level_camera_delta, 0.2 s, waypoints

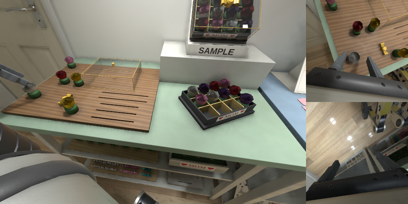R 401 247 -122, 0 100 0, -85 0 53, 110. L -473 238 383, 33 87 38, 77 0 -64, 60. Base. Head 32 42. Camera 340, 0 68 74, 100 0 0

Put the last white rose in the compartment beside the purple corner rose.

R500499500 L493499501500500500500
